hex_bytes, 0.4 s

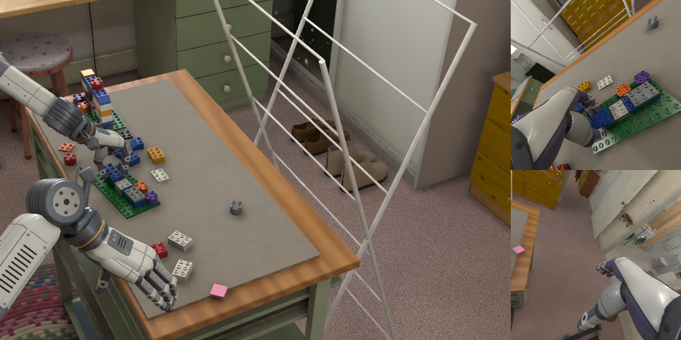R -165 919 858, 0 100 0, 100 0 -9, 96, tips 15 -12 123, 21 106 124, 4 106 125, -13 107 122, -28 104 102. L -318 1165 1499, 0 100 0, -78 0 -63, 28, tips 15 -25 125, 24 -68 125, 6 -69 125, -10 -41 61, -21 -40 55. Base. Camera 1214, 2 61 79, 100 -4 0

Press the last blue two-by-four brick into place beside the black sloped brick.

80080080080080080000080080080080080080080080080080080080080080080081B7EA8277D07E17FFDBF800800800800800800800800800800800800800800800800800800
